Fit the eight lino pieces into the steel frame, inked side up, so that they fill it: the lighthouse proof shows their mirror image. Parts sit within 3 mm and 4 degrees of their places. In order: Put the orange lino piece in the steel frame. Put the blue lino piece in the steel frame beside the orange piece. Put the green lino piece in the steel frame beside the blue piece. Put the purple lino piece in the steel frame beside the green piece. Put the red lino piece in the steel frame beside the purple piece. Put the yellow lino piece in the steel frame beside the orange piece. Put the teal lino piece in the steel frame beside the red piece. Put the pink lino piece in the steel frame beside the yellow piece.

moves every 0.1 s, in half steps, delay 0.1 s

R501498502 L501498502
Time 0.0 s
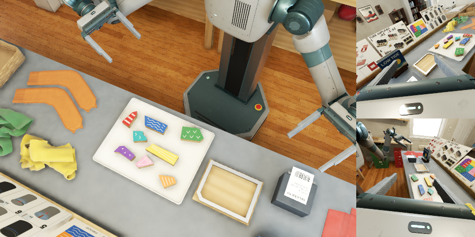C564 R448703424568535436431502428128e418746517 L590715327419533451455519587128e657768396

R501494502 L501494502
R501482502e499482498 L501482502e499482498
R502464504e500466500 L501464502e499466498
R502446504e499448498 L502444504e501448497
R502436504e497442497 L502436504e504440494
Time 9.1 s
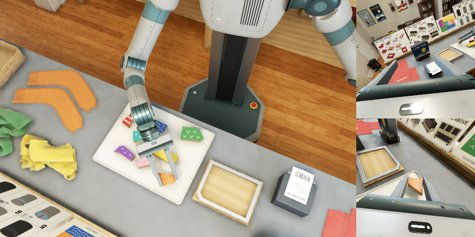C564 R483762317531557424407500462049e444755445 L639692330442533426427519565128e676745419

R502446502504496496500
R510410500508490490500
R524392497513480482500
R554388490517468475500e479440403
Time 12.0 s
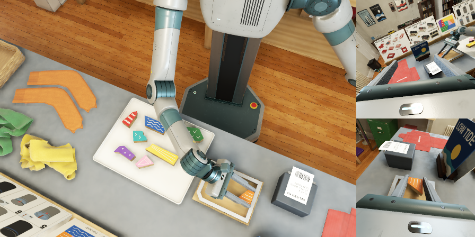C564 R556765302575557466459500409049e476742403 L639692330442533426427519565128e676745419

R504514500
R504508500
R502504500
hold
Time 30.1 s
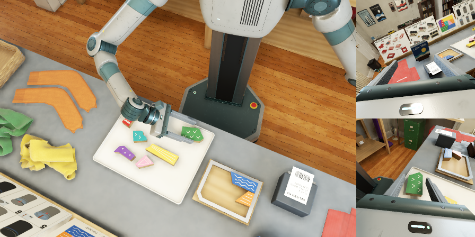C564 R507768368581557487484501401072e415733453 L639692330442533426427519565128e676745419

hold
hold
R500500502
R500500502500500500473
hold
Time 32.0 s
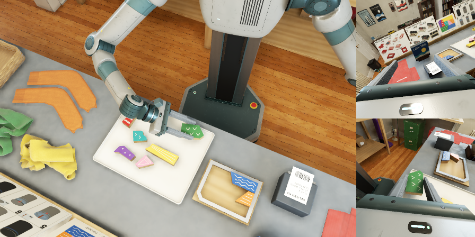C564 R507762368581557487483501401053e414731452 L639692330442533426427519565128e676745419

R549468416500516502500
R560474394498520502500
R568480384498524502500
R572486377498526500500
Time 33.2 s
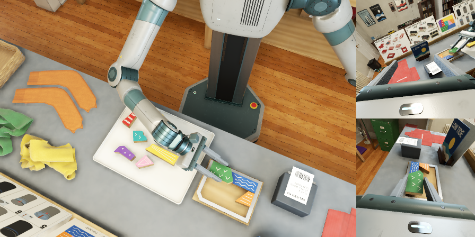C564 R533759324574557464456500410053e439737419 L639692330442533426427519565128e676745419

hold
hold
R498500504
R496504504
R496508504
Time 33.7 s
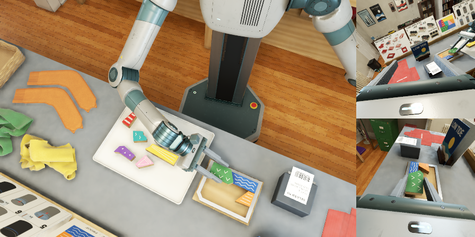C564 R533759323574557464456500410053e439737419 L639692330442533426427519565128e676745419

R498512502
R498514502
R500514502
R500514502
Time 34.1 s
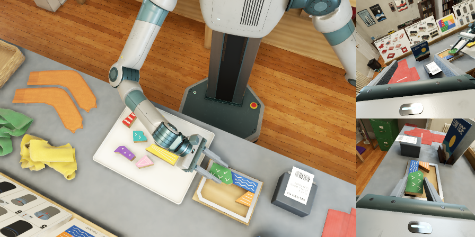C564 R533761323574557464456500410053e439738419 L639692330442533426427519565128e676745419

R502512502500500502500
R502512502
R500510502
R500510502
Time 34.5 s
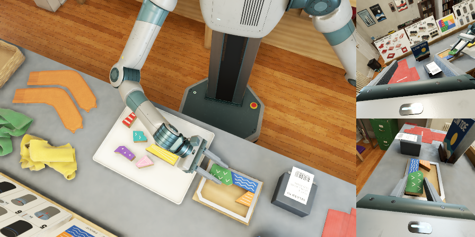C564 R533764323573558464456500410053e440738419 L639692330442533426427519565128e676745419

R498512504
R498512508
R496512512
R496508512
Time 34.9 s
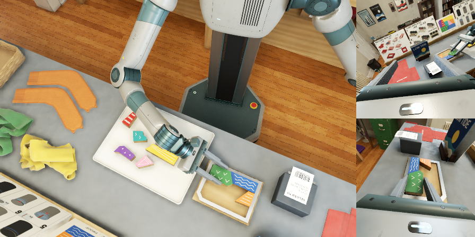C564 R533766323573558464456500410053e441739420 L639692330442533426427519565128e676745419

hold
R496502506
hold
hold
R496500504500500500515
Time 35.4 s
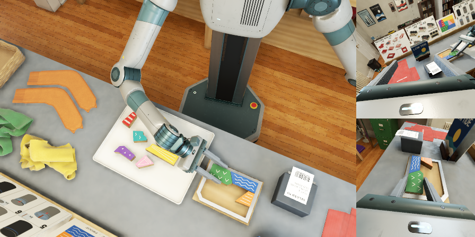C564 R533768324573558464456500410053e440740422 L639692330442533426427519565128e676745419

R498500504500500500507
hold
hold
hold
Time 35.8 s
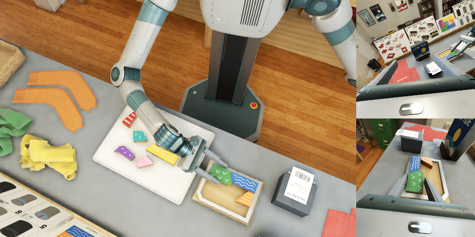C564 R533768325573557464456500410060e440740422 L639692330442533426427519565128e676745419

R498498502
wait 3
R500480502
R496464504
R484452507500502500500
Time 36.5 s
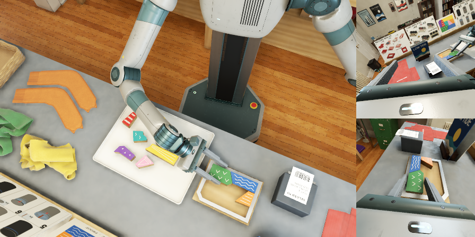C564 R533768325573558464456500410060e440740422 L639692330442533426427519565128e676745419

R462454511498504502500
R431456520494508504500
R401460528488514510489e436488560
R375468536479524519500e425490587
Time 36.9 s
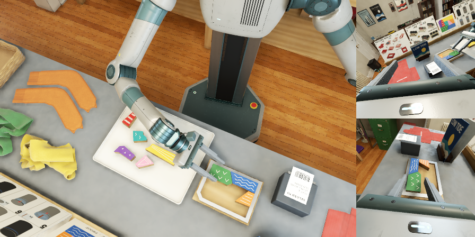C564 R528760326572558461454498411060e435737423 L639692330442533426427519565128e676745419

R363474539469530527500e426494607
R359480541463534533500
R359484541465534535500
R355490541475532535500
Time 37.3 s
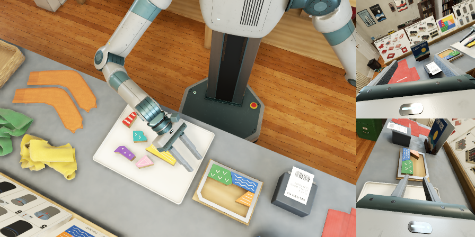C564 R505755332555560442442477422049e422735440 L639692330442533426427519565128e676745419

R353496539489526532500
R361502535513520532500
R377504530535516533500
R397506528551512532500
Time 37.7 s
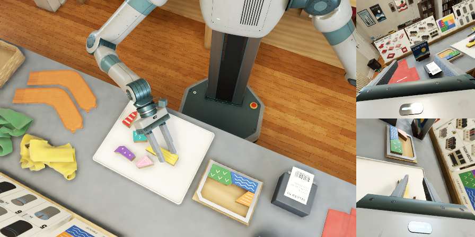C564 R480754339532563429437458435049e413731456 L639692330442533426427519565128e676745419

R411508525559510530500
R419510525563508526500
R423508525563506524500
R421512525565506522500
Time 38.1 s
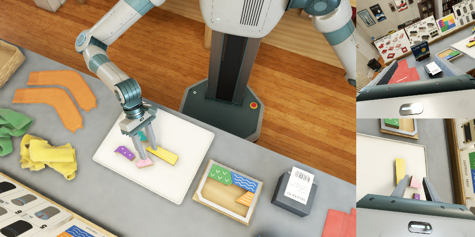C564 R463756343515586451439469427049e408720444 L639692330442533426427519565128e676745419

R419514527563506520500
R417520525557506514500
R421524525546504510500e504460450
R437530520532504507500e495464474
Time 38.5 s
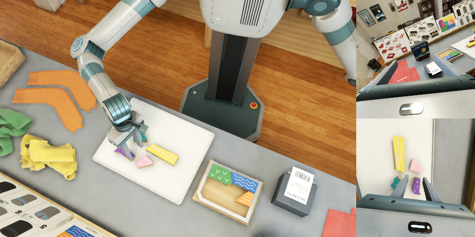C564 R449759347503599485438490422049e409712431 L639692330442533426427519565128e676745419

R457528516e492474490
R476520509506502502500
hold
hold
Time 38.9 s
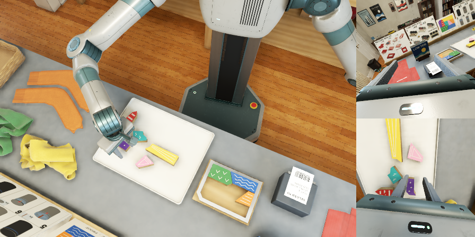C564 R440764349500600500437500422049e408708428 L639692330442533426427519565128e676745419

hold
R493482514500498500500
R485468531500496500500
R470472553500492500500
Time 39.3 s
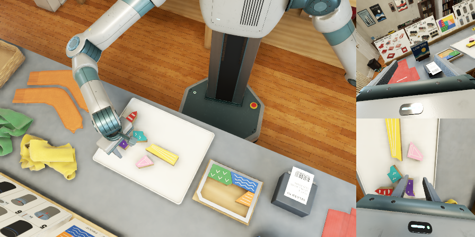C564 R439763350500600500437500422049e408707428 L639692330442533426427519565128e676745419

R464492565502490500500
R466514559502492500500
R477526541
R489522520500498500500
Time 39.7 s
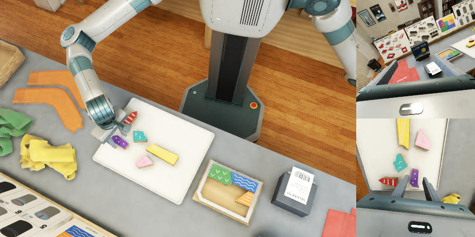C564 R433762360500600500441500419049e402705437 L639692330442533426427519565128e676745419

R496512508500498500500
hold
hold
hold
R500508502
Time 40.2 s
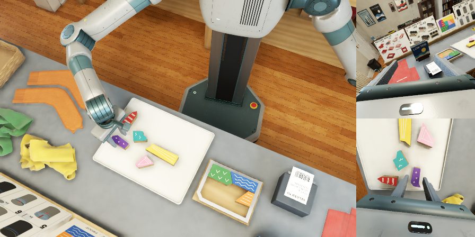C564 R433764361500600500442500418049e401705440 L639692330442533426427519565128e676745419

R500518502
R500526502
R500528502
R500528502
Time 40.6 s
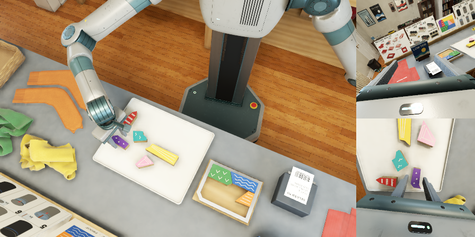C564 R433768361500600500442500418049e402706440 L639692330442533426427519565128e676745419

R500528502
R500520502
hold
hold
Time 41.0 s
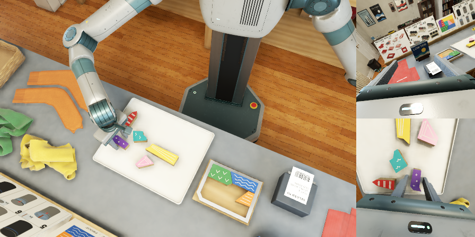C564 R433772361500600500442500418049e403708441 L639692330442533426427519565128e676745419

hold
R500498502500500500472
hold
hold
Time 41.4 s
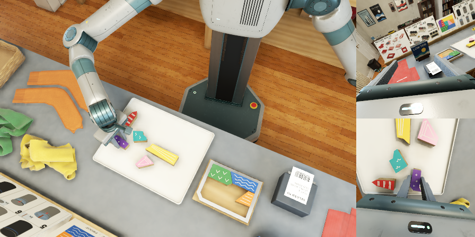C564 R433772361500600500442500418030e403708441 L639692330442533426427519565128e676745419

hold
R500492502
R500482502
R500468502
R500456502
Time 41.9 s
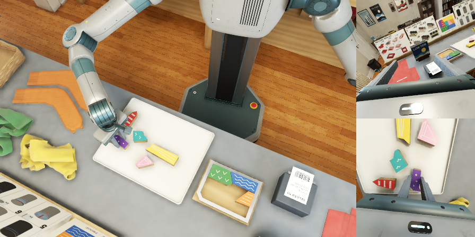C564 R433771361500600500442500418030e402708441 L639692330442533426427519565128e676745419

R500458502
R500472502
hold
hold
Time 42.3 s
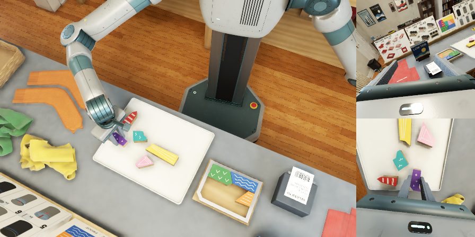C564 R433765361500600500442500418030e401705440 L639692330442533426427519565128e676745419

hold
R510480496496494498500
R524460489490486498500
R541448479480476499500
R555450472468468499500
